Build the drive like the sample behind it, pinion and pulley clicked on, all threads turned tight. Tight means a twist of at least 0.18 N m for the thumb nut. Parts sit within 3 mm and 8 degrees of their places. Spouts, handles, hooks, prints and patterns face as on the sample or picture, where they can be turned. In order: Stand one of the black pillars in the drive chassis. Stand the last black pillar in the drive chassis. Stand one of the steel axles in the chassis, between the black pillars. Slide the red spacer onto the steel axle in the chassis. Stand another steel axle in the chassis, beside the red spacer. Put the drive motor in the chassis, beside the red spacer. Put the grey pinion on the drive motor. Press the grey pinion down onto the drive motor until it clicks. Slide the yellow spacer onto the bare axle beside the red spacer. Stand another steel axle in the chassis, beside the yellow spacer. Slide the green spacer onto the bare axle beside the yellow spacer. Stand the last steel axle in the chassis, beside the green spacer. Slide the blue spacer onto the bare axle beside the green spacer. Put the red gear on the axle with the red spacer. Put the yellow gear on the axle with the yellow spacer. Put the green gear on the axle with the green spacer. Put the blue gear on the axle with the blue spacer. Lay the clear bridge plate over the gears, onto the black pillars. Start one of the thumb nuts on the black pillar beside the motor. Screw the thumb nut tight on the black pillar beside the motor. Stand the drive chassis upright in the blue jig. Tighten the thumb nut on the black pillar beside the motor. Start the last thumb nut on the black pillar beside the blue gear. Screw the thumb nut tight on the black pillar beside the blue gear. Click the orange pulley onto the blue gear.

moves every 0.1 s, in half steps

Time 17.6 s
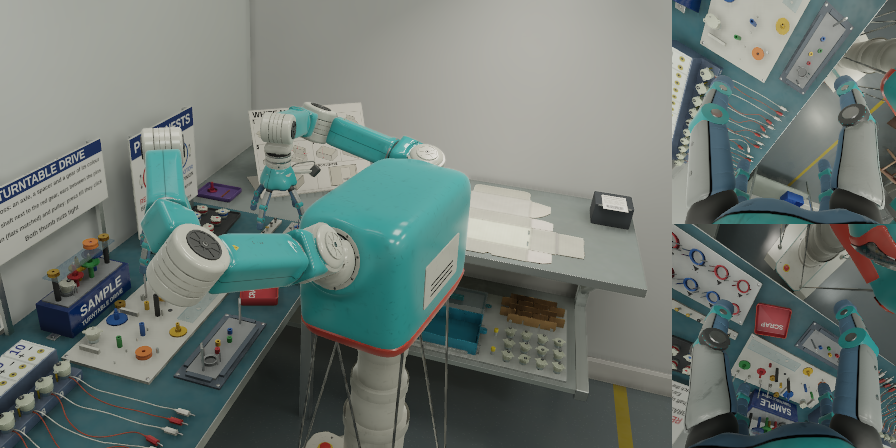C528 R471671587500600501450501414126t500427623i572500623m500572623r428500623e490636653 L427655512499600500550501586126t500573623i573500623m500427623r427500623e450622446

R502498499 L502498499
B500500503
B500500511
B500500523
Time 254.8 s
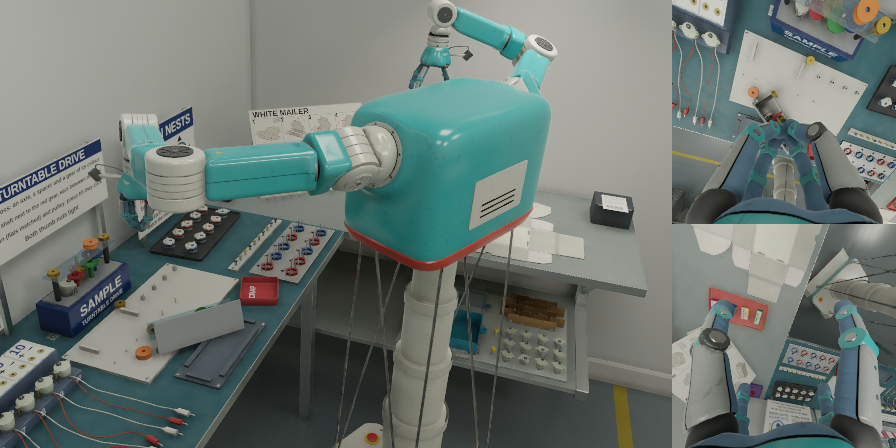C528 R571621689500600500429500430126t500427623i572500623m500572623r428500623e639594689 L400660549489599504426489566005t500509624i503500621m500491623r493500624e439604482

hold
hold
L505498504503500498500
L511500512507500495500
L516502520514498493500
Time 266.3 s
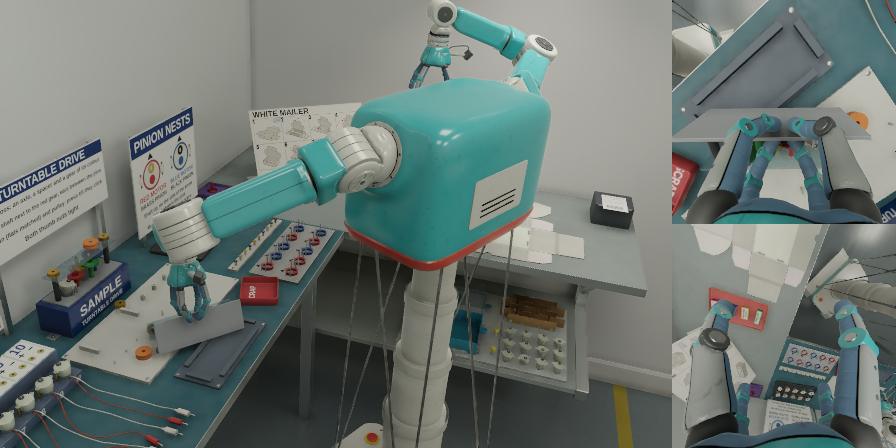C528 R571621689500600500429500430126t500427623i572500623m500572623r428500623e639593689 L427714542516596475477479405015t500513623i513500623m500485623r486500624e439632492

Lt500496500i495500500m500505500r501500499
Lt500496500i494500500m500505500r500500499
Li499500499m500500499
Lt500486491i478500484m500522485r525500485
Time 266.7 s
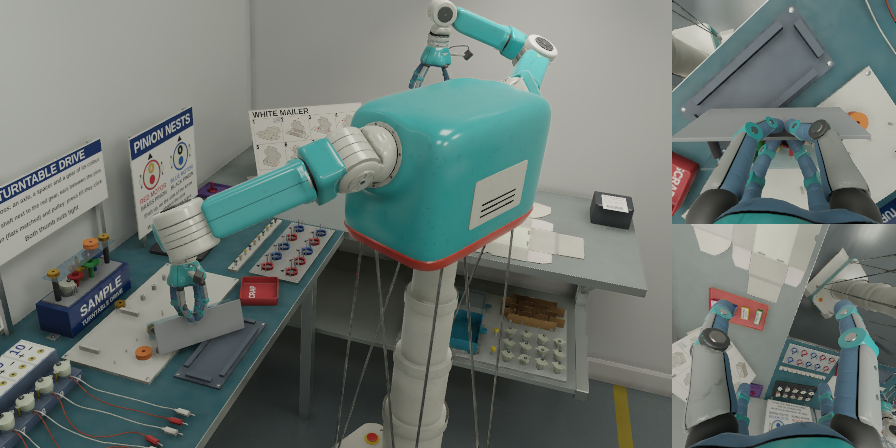C528 R571621689500600500429500430126t500427623i572500623m500572623r428500623e639593689 L427713542516596475477479405009t500510623i510500624m500488624r487500623e439632492

Lt500473478i462500462m500539463r541500463
Lt500467465i457500443m500544444r545500443
Lt500469467i458500444m500543446r544500445
Lt500473474i460500454m500541455r541500455
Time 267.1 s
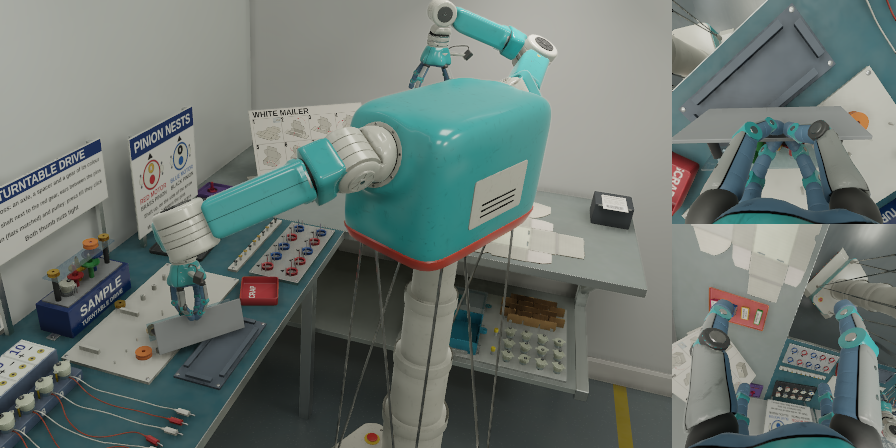C528 R571621689500600500429500430126t500427623i572500623m500572623r428500623e639593689 L427713542516596475477479405003t500507621i508500622m500490622r490500622e439632492

Lt500477481i464500464m500537465r538500464
Lt500478482i464500465m500536466r537500466
hold
hold
L502496499501500502500
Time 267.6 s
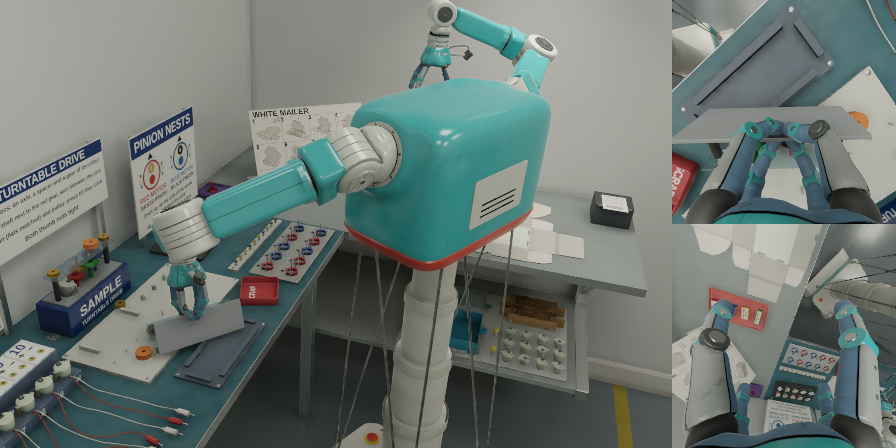C528 R571621689500600500429500430126t500427623i572500623m500572623r428500623e639593689 L427714542516596475477479405004t500507621i508500622m500490622r490500622e439632492

L502494496502500503500
L504492492506500505500
L506490491510500508500t500476480i463499462m500538463r538499463
L508488490516500509500r538499463
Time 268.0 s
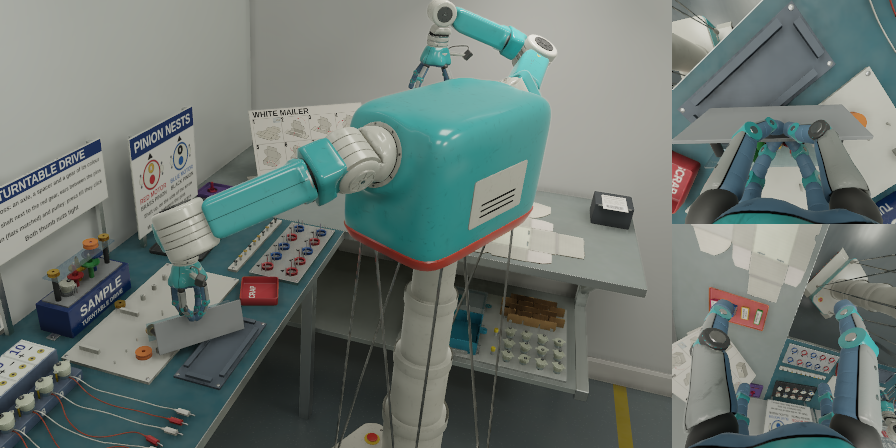C528 R571621689500600500429500430126t500427623i572500623m500572623r428500623e639593689 L428713541512597480478483404004t500507621i508500622m500490622r491500622e440631488

L508488490517500510500t500473476i460499455m500540456r541499456
L508486490518500512500t500471472i459500448m500542449r543499449
L509486492518500512500t500470470i458500444m500543445r543500446
L508488490517500510500
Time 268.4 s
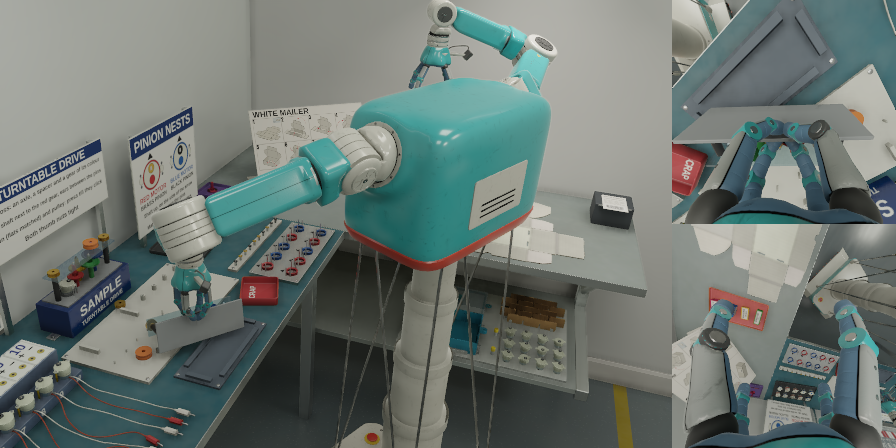C528 R571621689500600500429500430126t500427623i572500623m500572623r428500623e639593689 L429711539504600492479493402003t500507621i508500622m500490622r491500622e443625480

L508490490517500510500i458499445
L505490489517500510500
L506490491517500510500
L506490491513500508500
